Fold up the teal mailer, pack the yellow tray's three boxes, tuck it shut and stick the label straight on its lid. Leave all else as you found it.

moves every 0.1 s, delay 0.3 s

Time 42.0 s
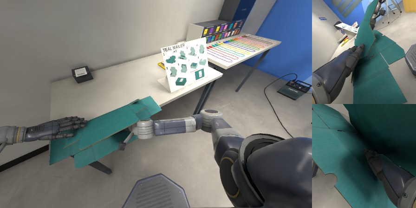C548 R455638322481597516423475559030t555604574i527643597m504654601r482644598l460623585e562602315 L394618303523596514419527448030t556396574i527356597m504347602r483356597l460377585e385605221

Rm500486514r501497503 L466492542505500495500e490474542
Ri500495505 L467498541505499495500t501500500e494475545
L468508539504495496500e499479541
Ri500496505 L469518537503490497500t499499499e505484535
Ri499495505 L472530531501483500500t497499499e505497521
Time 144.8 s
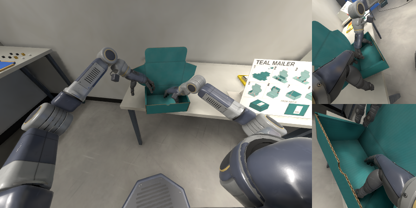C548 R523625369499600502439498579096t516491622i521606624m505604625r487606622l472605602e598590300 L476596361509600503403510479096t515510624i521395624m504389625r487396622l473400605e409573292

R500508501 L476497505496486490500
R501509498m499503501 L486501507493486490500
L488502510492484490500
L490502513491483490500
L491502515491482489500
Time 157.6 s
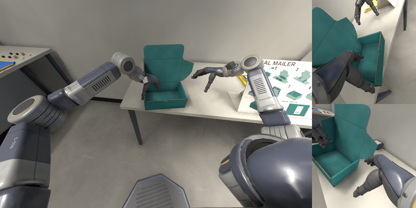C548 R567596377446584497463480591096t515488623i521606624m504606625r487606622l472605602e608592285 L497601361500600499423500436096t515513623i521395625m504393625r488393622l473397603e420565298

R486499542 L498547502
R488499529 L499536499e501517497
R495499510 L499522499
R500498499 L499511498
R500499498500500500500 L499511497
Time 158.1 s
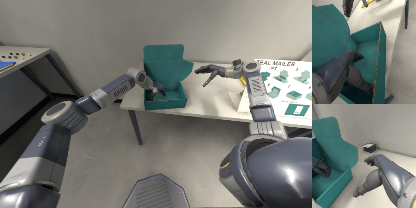C548 R568596393429570499476477594096t515488623i521606624m504606625r487606622l472605602e602589297 L502623367501600500423500436096t515513623i521395625m504393625r488393622l473397603e424576297

Lm500501501
Lm500501502
hold
Lt501498501
Lm501501502
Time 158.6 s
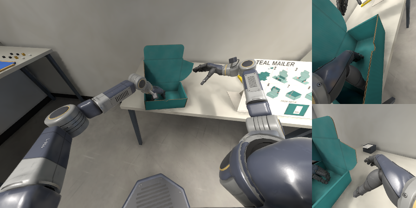C548 R567595395429570500477477594096t515488623i521606624m504606625r487606622l472605602e601589298 L502625368502600502424503436096t515513623i521395625m504393624r488393622l473397603e424577298

hold
R499499500
R499499501 Lt501498501
Lm500500502
R499500500 Lt501497501
hold
Lm500500501
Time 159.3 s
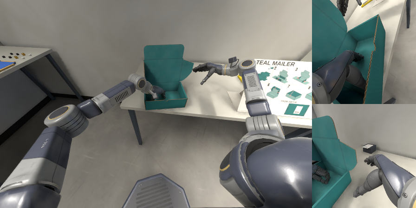C548 R567595395429570500477477594096t515488623i521606624m504606625r487606622l472605602e601589298 L502625368502600503424504436096t515513623i521395625m504394626r488393622l473397603e424578298

R492501500
R479502501e499503499
R474503499
R479502495
R488501489501500499500
R497500483501499498500 Lt500497501
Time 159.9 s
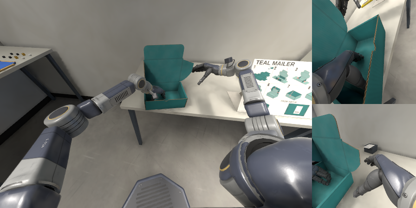C548 R561596395429571499476477594096t515488623i521606624m504606625r487606622l472605602e601590298 L502625368503600503424504436096t515513623i521395625m504394626r488393622l473397603e424578298

R502500477502499497500
R501499474502498495500 Lm499500500
R498499473503497493500
R494500474505497491500e508504481 Lt501496501
R489500476505499490500i501499501 Lm500500501
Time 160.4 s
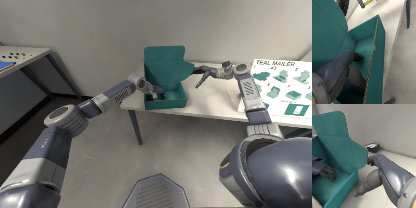C548 R558596385433574501474476593096t515488623i521607624m504606625r487606622l472605602e604595290 L502625368502600503424504436096t515513623i521395625m504394626r488393622l473397603e424578298

R483499480505502490500i501498501
R477499484505504490500
R473498488505504489500i502498501
R471498493505504488500e504492502 Lt501495501
R471498499505504488500i503499501e503487510
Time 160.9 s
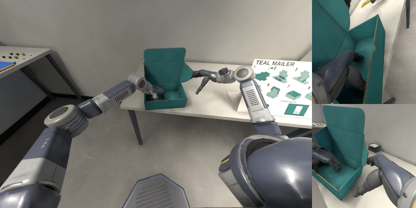C548 R553597375446584508471473592096t515487623i520606624m504606625r487606622l472605602e606598281 L502625368502600503424503436096t515513623i521395625m504394625r488393622l473397603e424578298

R471498504505504489500e500486517
R471498508505504489500 Lt501494502
R474499512504504488500i503500500 Lt501494502m501501502
R478499516504504488500i503502499 Lt501495501
R483499517504504491500
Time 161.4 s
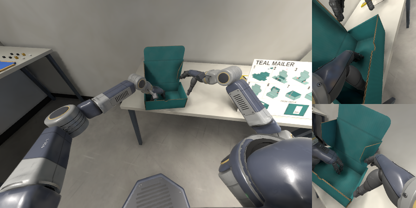C548 R540596374466592520473470592096t515488623i521604625m504606625r487606622l472605602e608594284 L502625368502600503424503436096t515512622i521395625m504393625r488393622l473397603e424578298

R489499514503502494500i501504499
R494500509501501496500i500503499 L499511498
R497500506i499502499 Lm500502501
R498500504i499501499m500502500
Ri499500500
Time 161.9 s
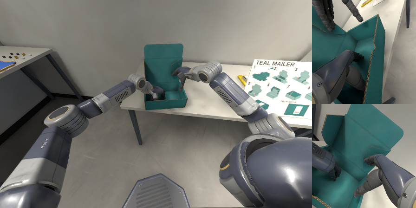C548 R532596381483595527474469591096t515488623i523605625m504605626r487606622l472605602e604587296 L502625368502600503424503436096t515512623i521395625m505392625r488393622l473397603e424578298

Ri499497501 Lm499503501
Ri499499501m501503499
Ri499501500
Rr500501499
Rm501504499
Rr500501500 Lm500504502
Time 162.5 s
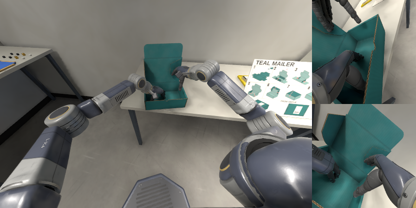C548 R531596382484595527474469591096t515488623i521604625m504605626r487606622l472605602e603586298 L502625368502600502423503436096t515512623i521395625m504392625r488393622l473397603e424578298

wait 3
Lm500504501
Rm500504500
Lm500505501
R506501494499499503500e506502491
R516501480497496509500e514510473 Lm500505502
R527502475495494513500 Lt500496500
R534501481494494515500m499500500
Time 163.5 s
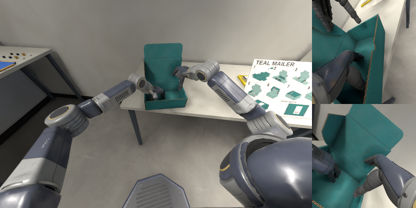C548 R531596382484595527474469591096t515488623i521604625m504607625r487607622l472605602e603586298 L502625368502600502423503436096t515512623i521395625m504393625r488393622l473397603e424578298

R539501492494493515500i500503499m499497500
R542501502494493515500i500502499 Lt500495501m500506502
R534500505495495511500m500498500
R516500502498498505500
hold
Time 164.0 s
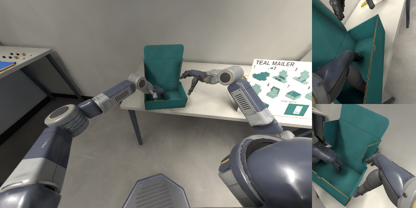C548 R545596373461590517472471591096t515488623i521604625m504609625r487607622l472605602e609594282 L502625368502600502423503436096t515511622i521395625m504393625r488393622l473397603e424577298

hold
R499499500
hold
hold
hold
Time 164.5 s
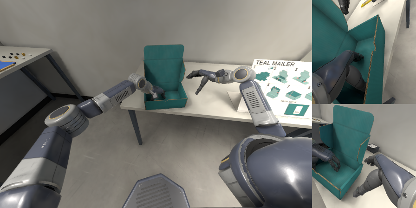C548 R554596374451586512471471591096t515488623i521606624m504607625r487607622l472605602e608596279 L502625368502600502424503436096t515511622i521395625m504394625r488393622l473397603e424577298

hold
hold
Lm500504502
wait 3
R503482485511501496500e505502482
R506463473523503493500e506508467 Lt501496501
R503457477527504493500e502512471
R495459492527505495500e496512486
R484459509528506497500
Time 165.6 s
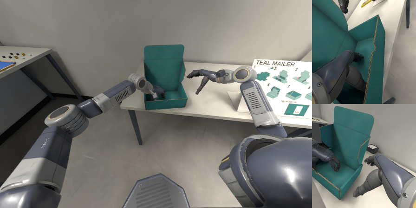C548 R554593372453587517471466589096t515488623i521606624m504607625r487607622l472605602e609596276 L502625368502600502423503436096t515511622i521395625m504394625r488393622l473397603e424577298

R475458521529507499500 Lm501504501
R467461530528507500500
R461466536526506500500
R459477540518504500500
R459488542511502501500
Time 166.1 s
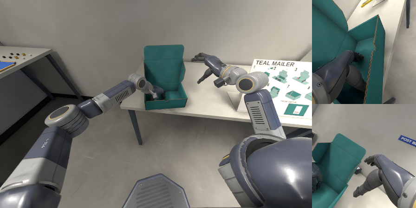C548 R550569372465568564475427564096t515488623i521606624m504607625r487607622l472605602e606603272 L502625369502600503424503436096t515511622i521395625m504394626r488393622l473397603e424578298

R461495543505501501500
R465501540
R478510525
R492518508
R500518497501500500500
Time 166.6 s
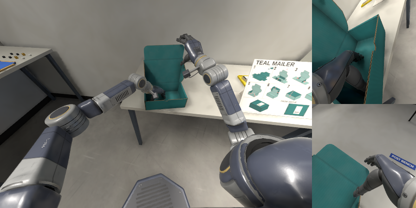C548 R528557396469546583479411541096t515488623i521606624m504607625r487607622l472605602e586606299 L502625368502600502424503436096t515511622i521395625m504394625r488393622l473397603e424577298

R501513490502500500500 Lm500504501
R501509484502500501500
R501510479503500502500
R501513480503500502500
R501517484503500501500i500494503 Lm500504502
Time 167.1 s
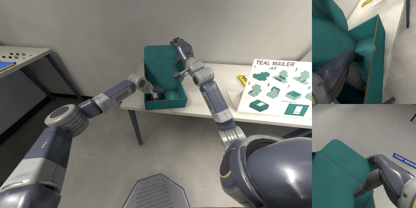C548 R524563398469544584479411539096t515488623i521607623m504607625r487607622l472605602e583611296 L502625368502600502424503436096t515511622i521395625m504394625r488393622l473397603e424577298

R500522491503500501500i500490504
R499528499504500502500i500486505
R498534506504499502500i500482507l501498501
R497539512503499502500i500478508
R497531514505500503500i500482506l501497502 Lt502497501
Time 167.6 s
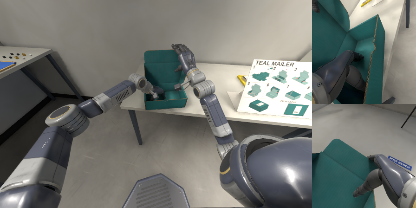C548 R525566388468535588483406530096t515488623i521618619m504607625r487607622l471606601e580621285 L502625369502600502424503436096t515510622i521395625m504393625r488393622l473397603e425578299

R497523513506500502500l500499500
R498518511504500501500i500491502l500501500 Lt502496501m500505501
R499514508
R499512506500500500500
R500510505i499493501 Lm500505502
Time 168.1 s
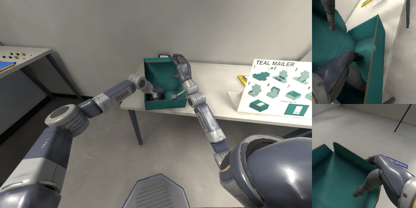C548 R524579391466523591487403519096t515488623i521598626m504607625r487607622l472604602e577625278 L502625369502600502424503436096t515511622i521395625m504394625r488393622l473397603e425577298

Ri499492502
R500503502i499490502
R501491496496500499500
R502478490493500498500
R503470488491501497500
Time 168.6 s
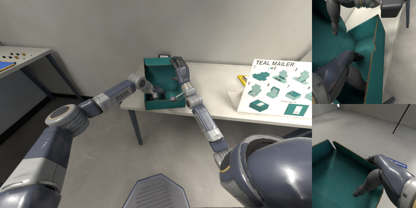C548 R524582393465520592488402516096t515488623i521601625m504607625r487607622l472605602e577626278 L502625369502600502423503436096t515511622i521395625m504393625r488393622l473397603e425577298

R502467490490501496500
R501465493491500496500i500499500e512484525
R500466497494500497500i500506499e514480527
R500479499497500499500i500512498 Lt501496501
R500493500i500513497
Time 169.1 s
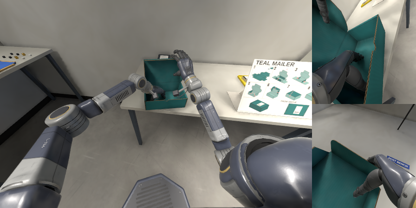C548 R525568388467534588483406530096t515488623i520591627m504607625r487607622l472605602e580621284 L502625368502600502423503436096t515511622i521395625m504394625r488393622l473397603e425577298

hold
hold
hold
hold
R500501500
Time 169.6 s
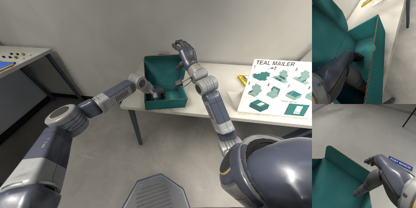C548 R525561387468538587482408534096t515488623i520602625m504607625r487607622l472605602e582618288 L502625368502600502423503436096t515511622i521395625m504394625r488393622l473397603e424577298

hold
R500501500 Lt501496501
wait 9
Lm500504501
hold
hold
R499500500
hold
Lm500504502
hold
hold
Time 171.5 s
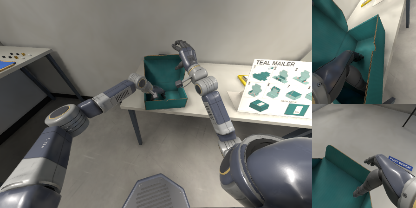C548 R525561387468538587482408534096t515488623i520602625m504607625r487607622l472605602e582618288 L502625368502600502423503436096t515511622i521395625m504394625r488393622l473397603e425577298

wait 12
R505505478491503498500
R511510457482506496500
R516511449480506495500 L498510497
R519513452480504495500e518492492 L499508497
R522513457482502496500e522489490 L499507498
R524512460484501497500e522490487 L500505498
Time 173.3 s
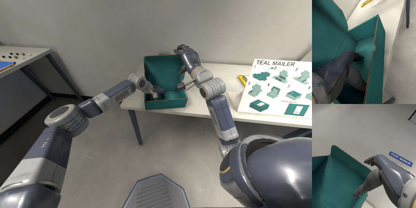C548 R530565372475556579480417552096t515488623i520602625m504607625r487607622l472605602e584619284 L502625368502600502423503436096t515511622i521395625m504393625r488393622l473397603e424577298

R528512463485499497500 L504505498
R531512467487496497500 L510505498
R534513469488492497500 L518506496m501501501
R537513470489488496500 L526506494
R541511471490484495500 L532506494m502498500
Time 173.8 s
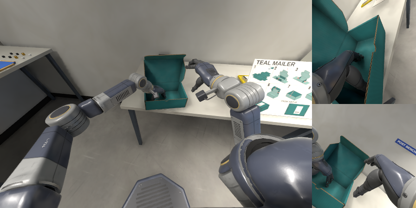C548 R544573351479577560476436573096t515488623i520602625m504607625r487607622l472605602e594616274 L504625368502600502424503435096t516509623i521395625m503398626r488393622l473397603e426577298

R544511473491480495500e506497485 L537506493m502497500e532495506
R547511475493475495500e507494494 L541506493m502496500e536494505
R549511477494472495500e514487498 L542506493m502496500e539496503
R552510479495469495500e522477499 L543505492m502496500e541497501
R551509482496469496500e524472502 L543505491e543497499
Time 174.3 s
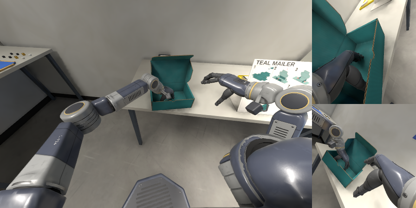C548 R566580335471588538446452570096t515488623i520602625m504607625r487607622l472605602e598615263 L521625367502600502424503435096t515509623i521395625m503396625r488393622l473397603e439575301

R533505490498480498500e516480503 L541505492m502497500e543497496
R511501497 L538505493
L532505493m502499501
L527505493
R500500500 L520505494
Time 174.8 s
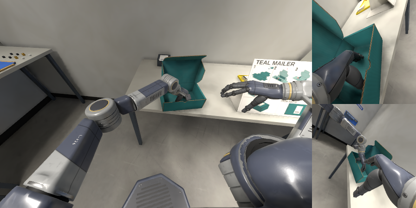C548 R585584326464591520421458544096t515488623i520602625m504607625r487607622l472605602e606606262 L541625365501600502424502435096t515509623i521395625m504393625r488393622l473397603e455573301

L514504494m503500501
L507499495
L502491496
L499471498t500501500
L497452498t499504500m499501500
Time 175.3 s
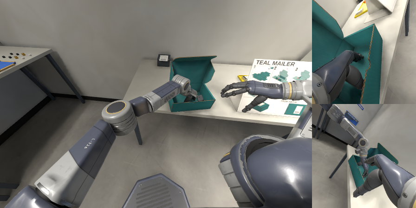C548 R585584327464591520420459544096t515488623i520602625m504607625r487607622l472605602e606605263 L552625363501600502424502435096t516508623i521395625m504392625r488393622l473397603e470572298

L493449494m498501500e490474505
L490455489t499503500
L485467479
L480478469
L475485465m499500499
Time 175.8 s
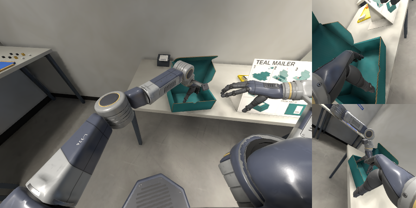C548 R585584326464591520420459545096t515488623i520602625m504607625r487607622l472605602e606605262 L550604361501600501424501436096t515512623i521395625m505393626r488393622l473397603e465561300

L469490467500499500500e455494503
L463495472500497499500e455495501
L456499479501494499500e451499497
L449501486502490498500e448502493
L442503492502487497500e445505488
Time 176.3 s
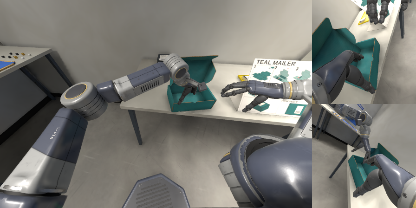C548 R585583326464591520421459545096t515488623i520602625m504607625r487607622l472605602e606605262 L538596346501600502424502435096t515512623i521395625m504393625r488393622l473397603e446557302

L446503497502487496500e450505485
L469502499501492498500e472501490
L491500499e492500497
hold
hold
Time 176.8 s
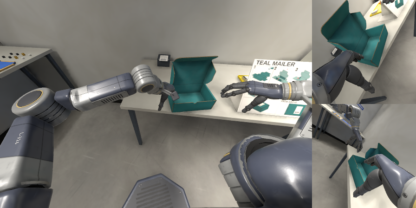C548 R585583326464591520420459545096t515488623i520602625m504607625r487607622l472605602e607605263 L511597341506600507440509421096t515512623i521395625m504393625r488393622l473397603e417559297

hold
hold
R498498498 L498499499
hold
R499499498 L499499498
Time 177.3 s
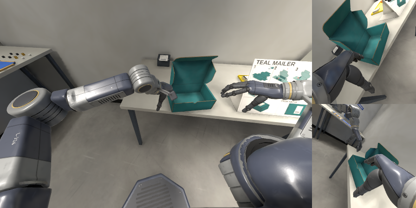C548 R585584326464591520420459545096t515488623i520602625m504607625r487607622l472605602e606605262 L511597341505600506439508421096t515512623i521395625m504393625r488393622l473397603e416559297

R499499498
hold
hold
R499498499 L499498499
R499492499e500492501 L499492499e500494500
R499484499e500484501 L499485499e500485500
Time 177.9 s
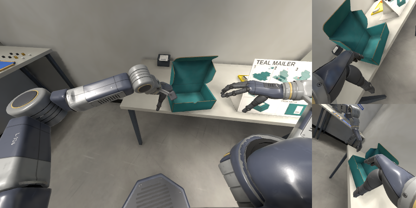C548 R585583326464591520420459545096t515488623i520602625m504607625r487607622l472605602e606605262 L510597341505600506439508421096t515512623i521395625m504393625r488393622l473397603e416559296

R499478499e501478501 L499478499e500479500
R499474498e502476502 L499473499e501478500
R500474498e502476502 L500474499e501478500
R500478499e500479502 L500479498e500480500
R499480499e499480501 L499481499e500481500
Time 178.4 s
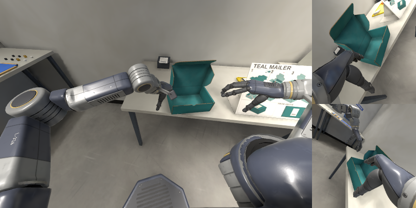C548 R584582326464591520420459545096t515488623i520602625m504607625r487607622l472605602e607604263 L510596341505600506439508421096t515512623i521395625m504393625r488393622l473397603e416558296

R499480499e500479500 L499480499e500480500
R499480499e500479500 L499479499e500480500
R499482499e499481500 L500481498e500481500
R499487498e497486499 L500487498e500485500
Le500492500
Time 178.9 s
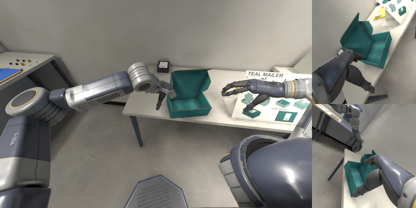C548 R585582326464591520420459545096t515488623i520602625m504607625r487607622l472605602e607605263 L510596341505600506439508421096t515512623i521395625m504393625r488393622l473397603e416559296

hold
hold
hold
L499499499
hold
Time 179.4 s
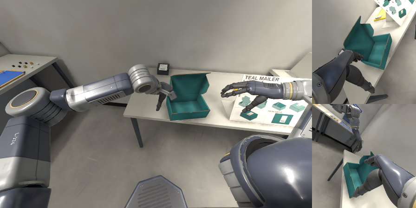C548 R585583326464591520421459545096t515488623i520602625m504607625r487607622l472605602e606605262 L510597341505600506439508421096t515512623i521395625m504393625r488393622l473397603e416558296

L498499499
L498499498
L498499498 B500499500
R499499499 L497499498 B500498500
L497499498 B500497500
L497500498
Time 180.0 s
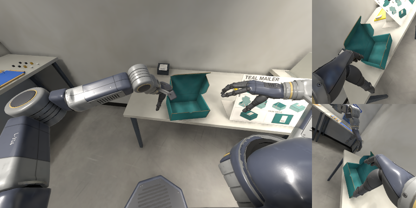C548 R585583326464591520420459545096t515488623i520602625m504607625r487607622l472605602e607605262 L510597341505600506439508421096t515512623i521395625m504393625r488393622l473397603e416558296

L496500498 B501497499
L495499497 B501496499
L495499497 B500496499
L496499498 B500496499
L494499497 B500495499
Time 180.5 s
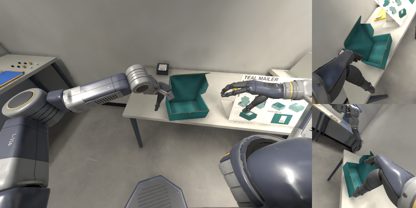C548 R585583326464591520420459545096t515488623i520602625m504607625r487607622l472605602e607605263 L508597340505600506439508421096t515512623i521395625m504393625r488393622l473397603e414559296

L493499497 B501495499
L493500497 B501495499
L493500497 B501494499
L492499497501499500500 B500493499
L492499496 B500493499
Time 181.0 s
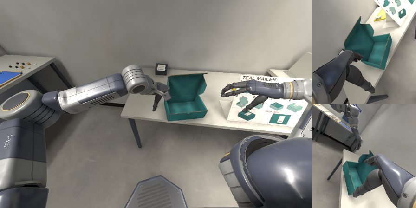C548 R584583326464591520421459545096t515488623i520602625m504607625r487607622l472605602e606605262 L506597340505600506439508421096t515512623i521395625m504393625r488393622l473397603e411559294

L492499495 B501493499
L491499496 B501492499
L490499497 B501492498
L491500496 B501492498
L490499495e492499495 B501491498
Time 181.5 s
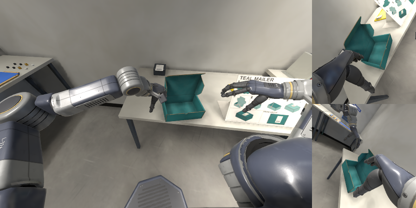C548 R585583326464591520421459545096t515488623i520602625m504607625r487607622l472605602e606605263 L502597338505600507440509420096t515512623i521395625m504393625r488393622l473397603e408560293

L489499496500499500500e490498494 B501491499
L489499496e490500494 B501491499
L489500495e491501494 B501490498
L488499495 B501489498
L488499495 B501489498
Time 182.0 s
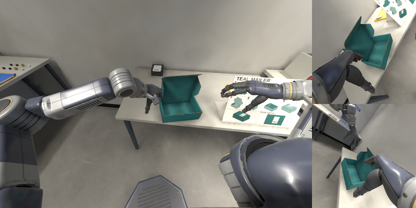C548 R585584326464591520421459545096t515488623i520602625m504607625r487607622l472605602e606605262 L496597337505600507441509420096t515512623i521395625m504393625r488393622l473397603e403560290

L487499495 B501489498
L487500494500499500500 B501489498
L487500495 B501488498
L486500495 B501488498
L486499494 B501488498
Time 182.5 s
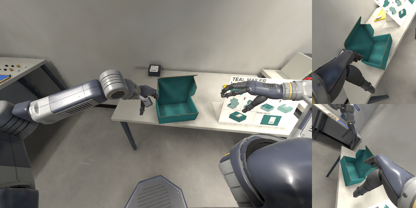C548 R585584326464591520421459545096t515488623i520602625m504607625r487607622l472605602e606606262 L490597335505600507441509420096t515512623i521395625m504393625r488393622l473397603e398561286

L486499494e489498490 B501488497
L485499494 B501487497
L485499494500499500500 B501486498
L485500494 B501486498
L485500494 B502486497
